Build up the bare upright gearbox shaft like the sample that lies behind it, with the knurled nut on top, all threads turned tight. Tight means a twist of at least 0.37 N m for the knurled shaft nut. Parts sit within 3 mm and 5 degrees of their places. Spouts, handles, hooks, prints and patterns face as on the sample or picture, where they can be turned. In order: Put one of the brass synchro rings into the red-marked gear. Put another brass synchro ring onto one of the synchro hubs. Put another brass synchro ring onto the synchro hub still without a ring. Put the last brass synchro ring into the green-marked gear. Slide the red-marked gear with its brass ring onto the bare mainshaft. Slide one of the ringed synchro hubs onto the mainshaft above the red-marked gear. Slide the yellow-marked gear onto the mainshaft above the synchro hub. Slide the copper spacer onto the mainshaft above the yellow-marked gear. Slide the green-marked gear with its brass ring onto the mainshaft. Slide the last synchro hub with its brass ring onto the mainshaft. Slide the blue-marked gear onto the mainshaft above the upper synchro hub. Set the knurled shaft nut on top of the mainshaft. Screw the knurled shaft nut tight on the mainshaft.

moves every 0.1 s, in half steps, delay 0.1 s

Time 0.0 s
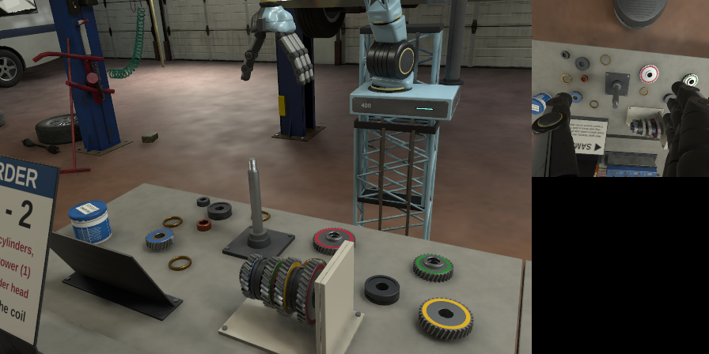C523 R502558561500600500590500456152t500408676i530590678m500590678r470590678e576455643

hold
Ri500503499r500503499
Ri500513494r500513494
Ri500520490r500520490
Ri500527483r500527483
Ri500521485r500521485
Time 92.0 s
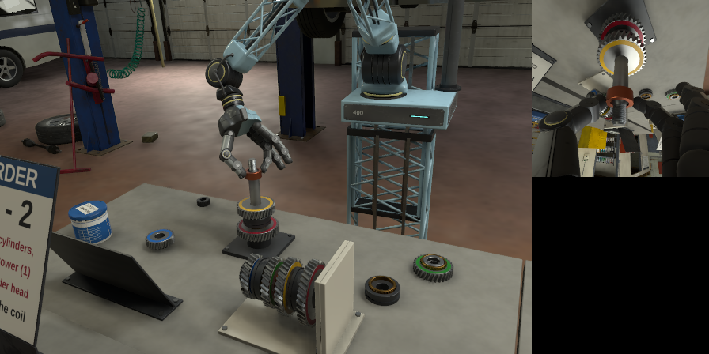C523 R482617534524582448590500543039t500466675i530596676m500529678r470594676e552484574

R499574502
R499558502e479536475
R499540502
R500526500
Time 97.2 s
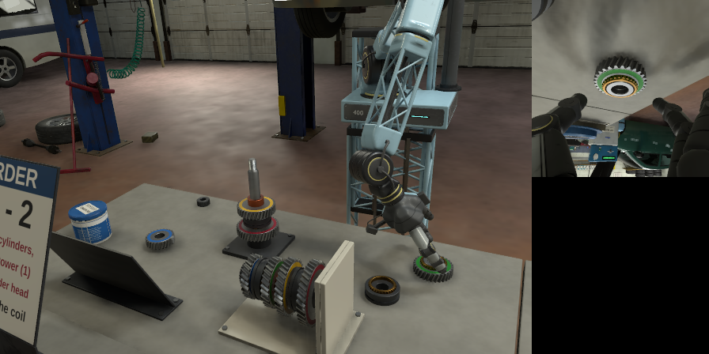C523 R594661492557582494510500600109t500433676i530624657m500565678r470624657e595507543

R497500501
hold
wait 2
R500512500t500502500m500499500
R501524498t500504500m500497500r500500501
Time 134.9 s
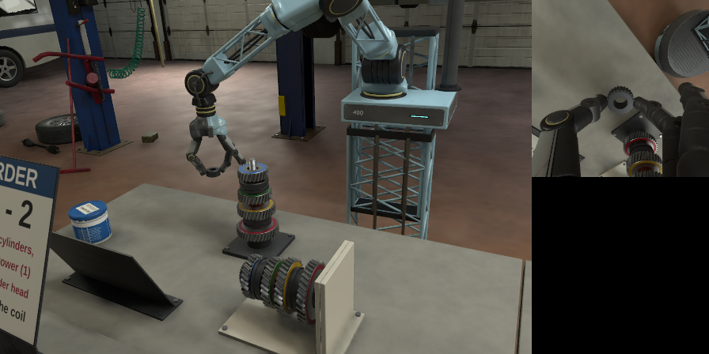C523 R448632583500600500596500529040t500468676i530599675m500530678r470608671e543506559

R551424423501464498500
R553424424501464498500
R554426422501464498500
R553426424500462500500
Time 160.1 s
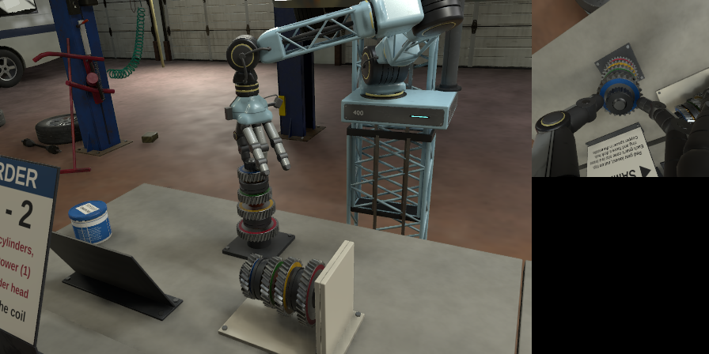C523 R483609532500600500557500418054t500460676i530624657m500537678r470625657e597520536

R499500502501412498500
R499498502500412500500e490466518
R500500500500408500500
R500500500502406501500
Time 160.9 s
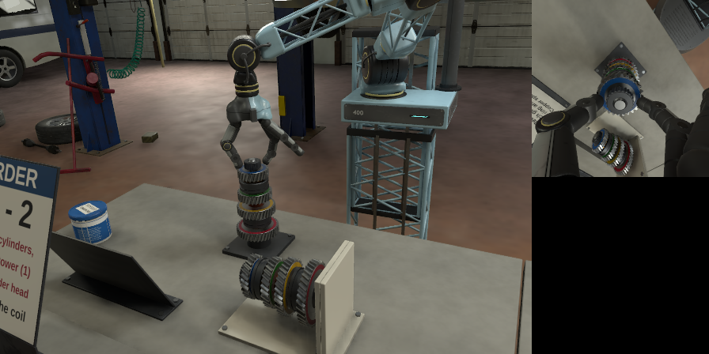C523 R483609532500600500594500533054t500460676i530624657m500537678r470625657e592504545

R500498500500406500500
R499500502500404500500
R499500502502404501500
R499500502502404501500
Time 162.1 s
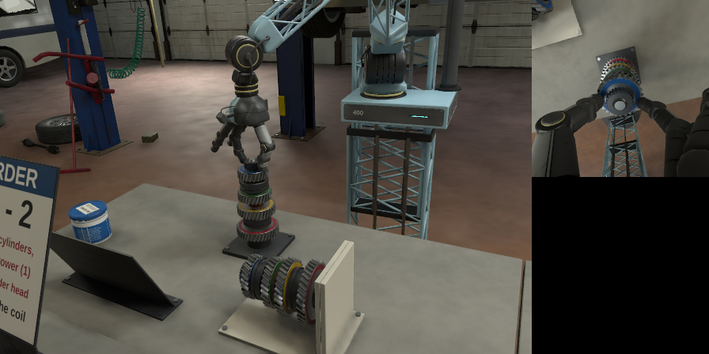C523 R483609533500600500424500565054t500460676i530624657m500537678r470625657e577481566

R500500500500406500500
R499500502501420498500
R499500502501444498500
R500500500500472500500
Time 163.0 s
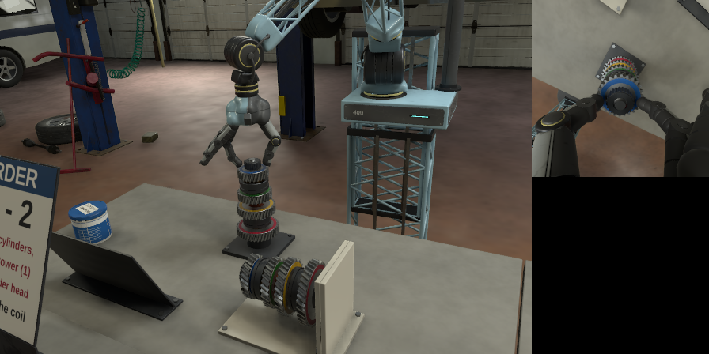C523 R483609532500600500400500502054t500460676i530624657m500537678r470625657e570476575

R500502500t500505500
R500502500500504500500t500506500m500495500
R500500500500526500500t500506500m500495500
R500500500500554500500t500501500m500499500e521514477
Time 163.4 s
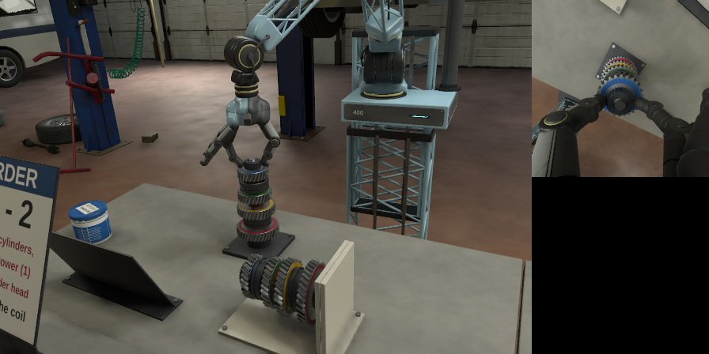C523 R483609532500600500400500503044t500465676i530624657m500532678r470625657e570476574

R500500500500580500500t500506498i500498501m500493498r500498502
R500500500500594500500t500511497i500493506m500485496r500493506
R500500500500600500500t500515496i500492506m500479494
R498498499499602502500t500514496i500492506m500480494r500492506
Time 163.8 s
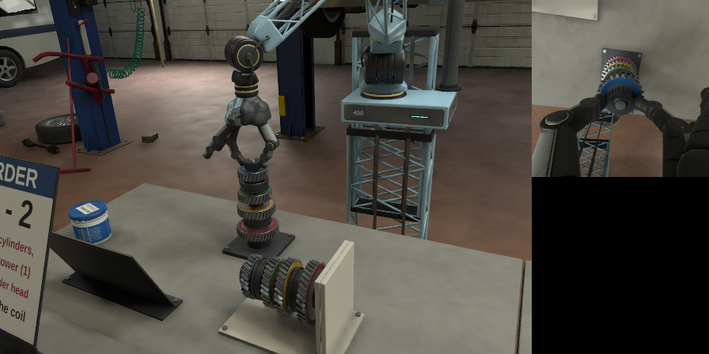C523 R483609533500600500414500550041t500467676i530621659m500531678r470622659e574480569

R500498500499602502500t500515496i500492506m500480494r500492506
R500498500500600500500i500492505r500492506
R498498499500598500500i500492505r500492505
R498498499500596500500i500492505r500492505
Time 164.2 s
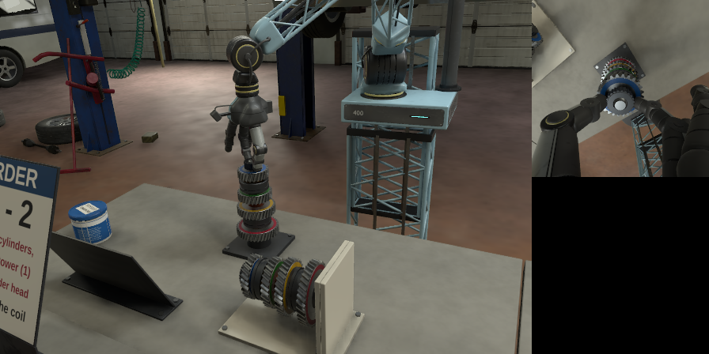C523 R483609533500600500469500595040t500467676i530611667m500530678r470613667e580485562

R500498500499596502500i500492505r500492505e531538460
R500498500500598500500i500492504r500492505
R500498500500598500500i500491504
R499498502500596500500
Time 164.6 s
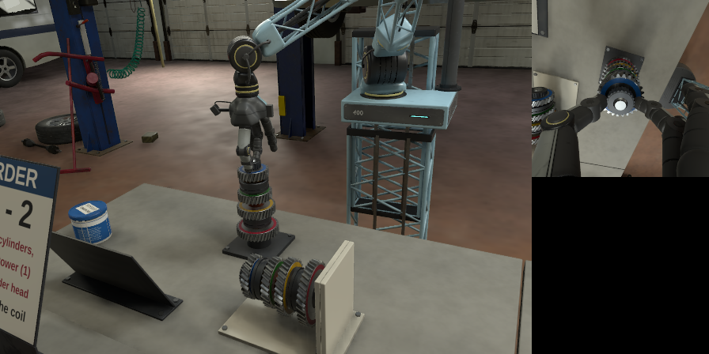C523 R483609532500600500536500593040t500467676i530601673m500530678r470603673e586493554

R499498502499594502500
R500498500499594502500
R502496501500594500500
R500496500500592500500
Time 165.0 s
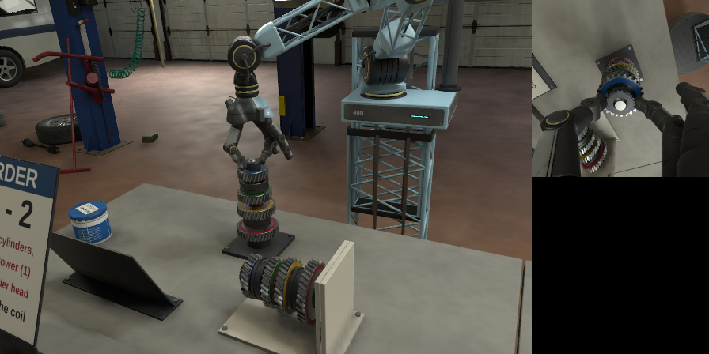C523 R483609532500600500587500550040t500467676i530595675m500530678r470600675e591501547

R502496501500592500500
R502496501499594502500
R502498501499594502500
R502496501499592502500
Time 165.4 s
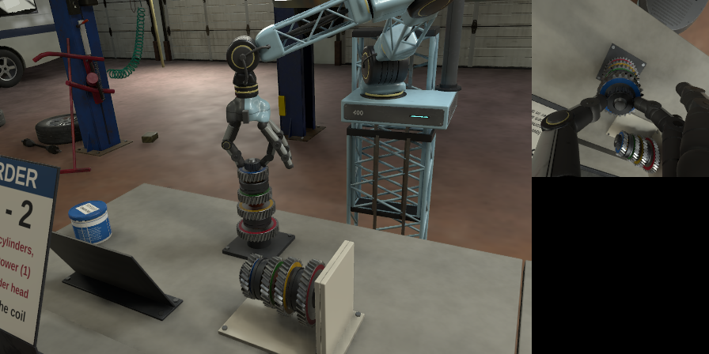C523 R482609532500600500599500485040t500467676i530595675m500530678r470600675e594510542

R502496501498592499500
R502496501498592499500e510542478
R502496501500592500500
R503496499500590500500
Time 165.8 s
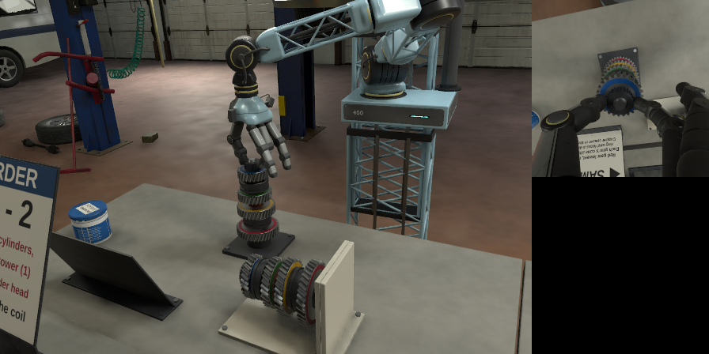C523 R482609532500600500569500428040t500467676i530595675m500530678r470600675e596518537

R503496499500590500500
R504496502500590500500
R504496500500590500500
R504496500500588500500
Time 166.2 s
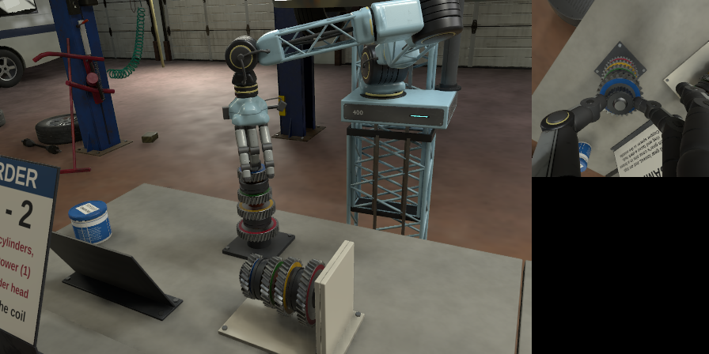C523 R482609533500600500512500401040t500467676i530595675m500530678r470600675e597526534

R504496500500588500500
R503496499500590500500e504536488
R503496499500588500500
R503496499500580500500
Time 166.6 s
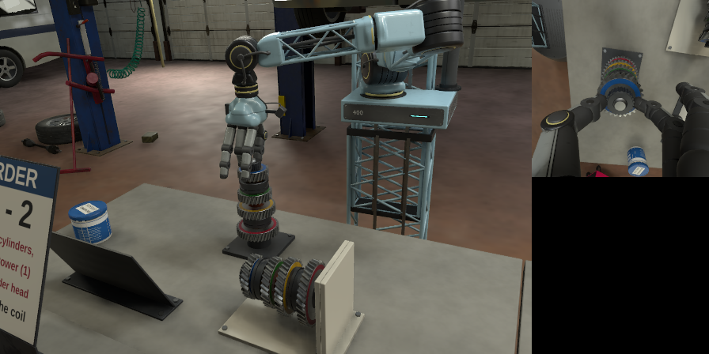C523 R482609533500600500451500413040t500467676i530595675m500530678r470600675e598533531

R504496497498566499500t500511497m500486496
R504498497498538499500t500503499m500496499
R504498497500514500500t500499500m500501500
R504496497
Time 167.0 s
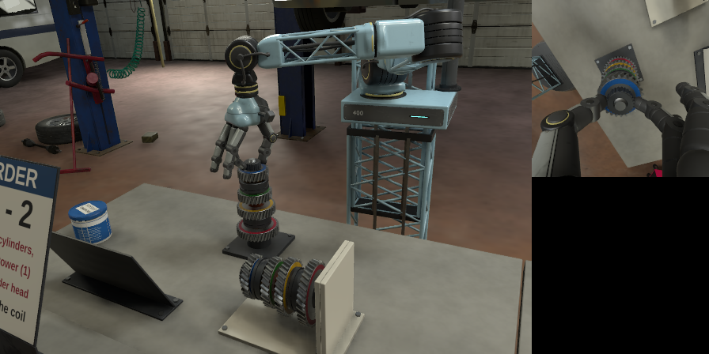C523 R482610533500600500417500444041t500467676i530595675m500531678r470599675e598537530

R503496499500492500500t500499500
R500498500500468500500t500499500m500500499
R500498500500444500500t500496500i500502499m500502500r500502499e500484504
R500498500500424500500t500494500i500512494m500505500r500510494
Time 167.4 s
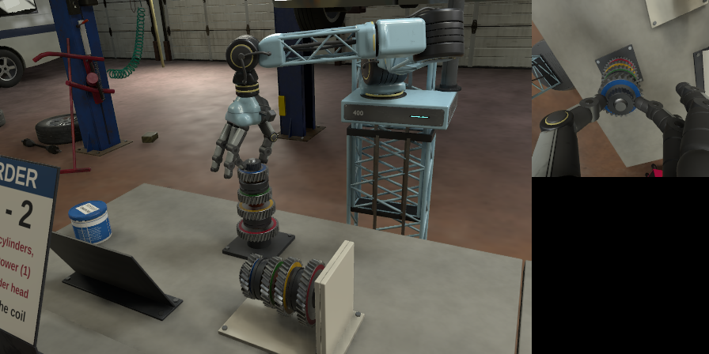C523 R483609532500600500422500438044t500465676i530595675m500533678r470599675e598536530

R499500502501414498500i500520489r500514491
R499500502501412498500i500517490m500503500r500514491
R499500502500412500500t500499500i500514491r500513490
R502498501500412500500i500511492r500511491e501470512
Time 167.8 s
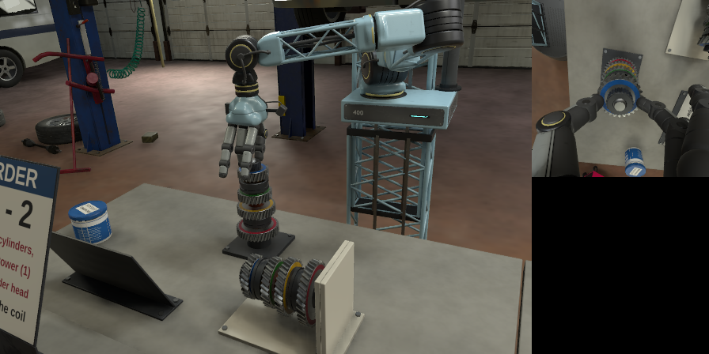C523 R483609532500600500468500405054t500460676i530613666m500537678r470613667e597530532

R502500501502412501500i500508494r500505496
R500500500502412501500r500507494
R498500499500410500500i500502498r500505496
R499498502500410500500r500503497
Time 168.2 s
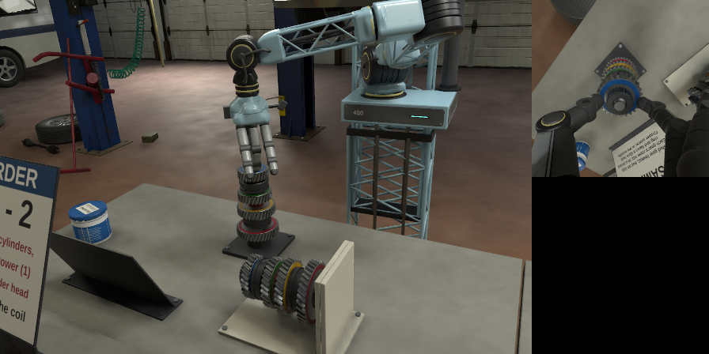C523 R483609532500600500530500405054t500460676i530623658m500537678r470621660e597524534

R499498502500408500500
R500498500500408500500r500503497e493466517
R500500500500408500500
R499500502502408501500
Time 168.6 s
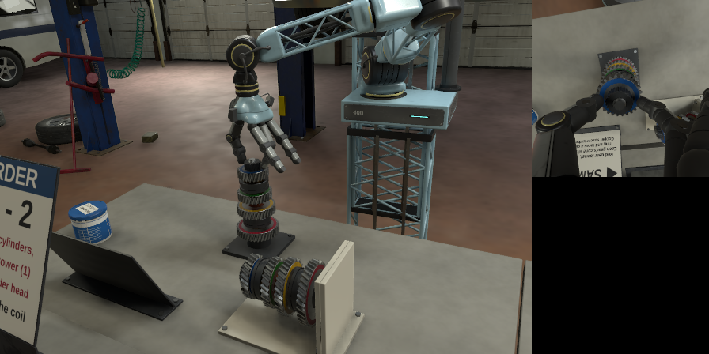C523 R483609532500600500582500442054t500460676i530624657m500537678r470622660e595515538

R500500500500408500500
R500500500500408500500
R497500501500408500500
R500498500502406501500
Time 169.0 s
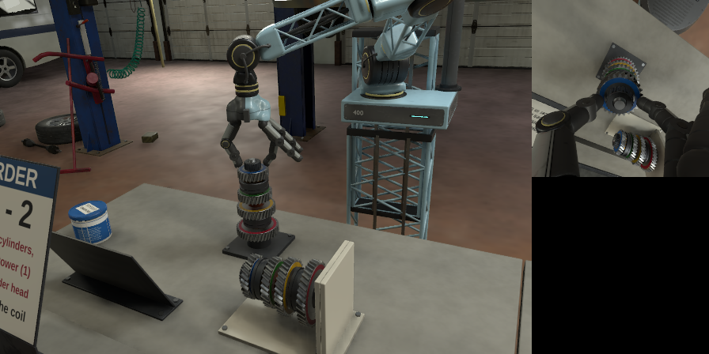C523 R483609533500600500600500504054t500460676i530624657m500537678r470622659e593507543

R500498500502406501500
R500498500500406500500
R499500502500406500500
R499500502500414500500
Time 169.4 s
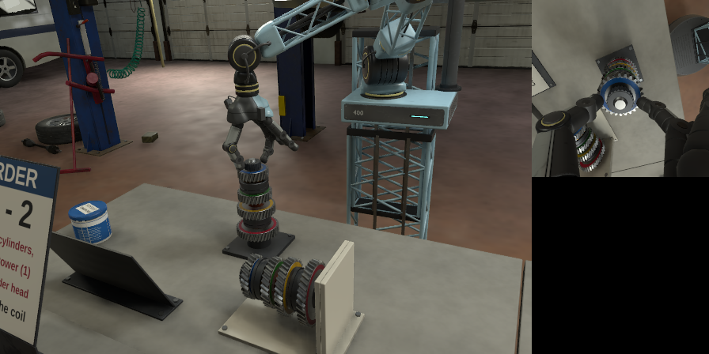C523 R483609532500600500575500566054t500460676i530624657m500537678r470622659e589499549

R500500500500430500500e487476520
R500498500500458500500
hold
hold
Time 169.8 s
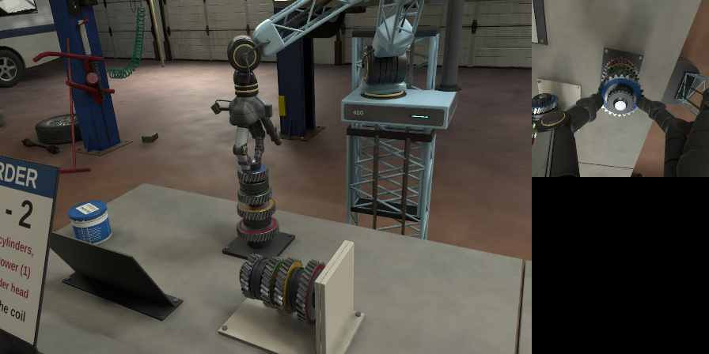C523 R483609532500600500535500594054t500460676i530624657m500537678r470622659e586493554

hold
R500502500t500503500m500498500r500502498
R500504500t500506500m500495500
Rm500495500
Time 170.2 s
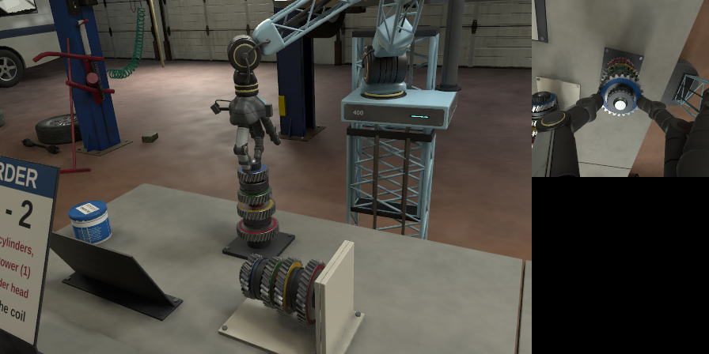C523 R483609532500600500534500594053t500461676i530624657m500537678r470622659e586493554

Rt500506500m500495500
Rt500506500m500495500
R500500500500504500500t500506498m500492498
R500500500500522500500t500516495i500495504m500476492r500500499
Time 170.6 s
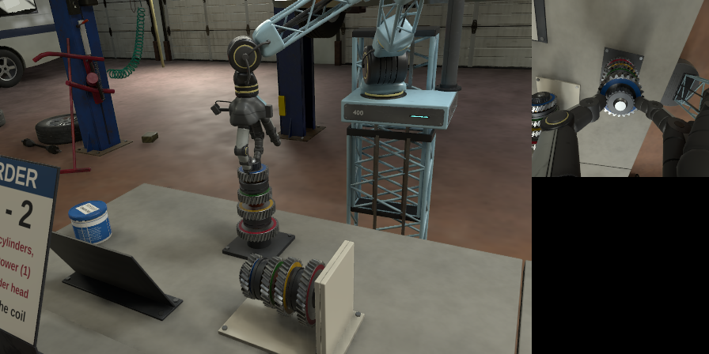C523 R483609532500600500534500594043t500466677i530624657m500532679r470621660e586493554

R502500501500544500500t500526490i500493506m500461483r500496503
R502498501500568500500t500530488i500492506m500457480r500493505
R500498500500580500500t500531488i500492506m500456480r500494504
R500498500500576500500t500530488i500492506r500497502
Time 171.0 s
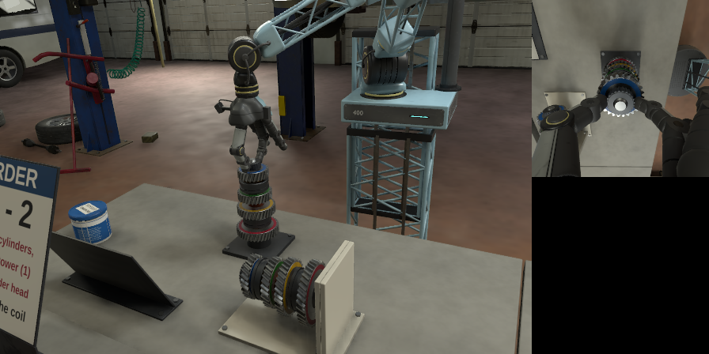C523 R483610532500600500559500581039t500468676i530618662m500530678r470613667e588497551

R502498501500564500500i500492505r500499500
R502498501500550500500i500492505
R502498501500542500500i500492505
R502496501500540500500i500492505r500504497
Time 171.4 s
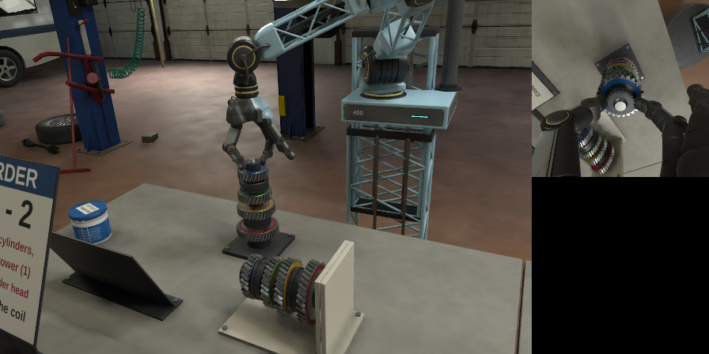C523 R483610532500600500589500545039t500468676i530608669m500530678r470604673e591503546

R502498501500540500500i500492505
R502498501500538500500i500493503
R502496501499538502500
R502496501499538502500
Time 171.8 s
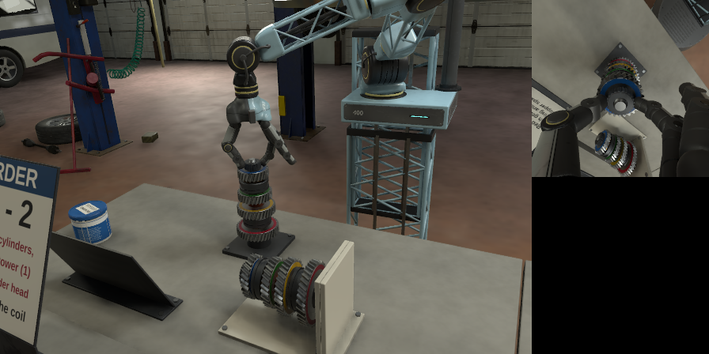C523 R483610532500600500598500518039t500468676i530599675m500530678r470602674e592506544

R502496501500538500500i500498501
R502496501500540500500
R502496501500540500500
R502496501500538500500
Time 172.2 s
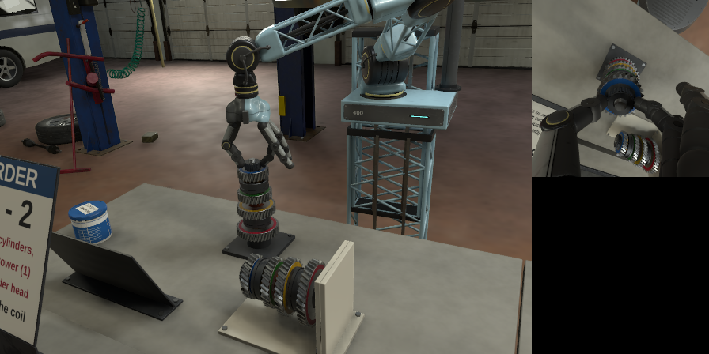C523 R482610533500600500600500490039t500468676i530595676m500530678r470602674e594510542

R502496501500538500500
R502496501499538502500
R502496501499540502500e508522489
R502496501500540500500
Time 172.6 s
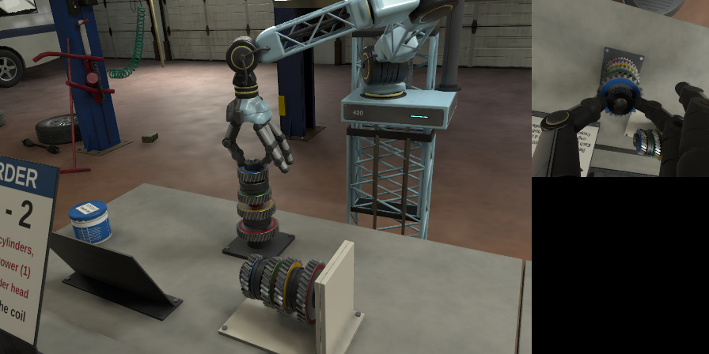C523 R482610533500600500593500463039t500468676i530595676m500530678r470602674e595513540

R503496499500540500500
R503496499500538500500
R502496501500538500500
R503496499500540500500
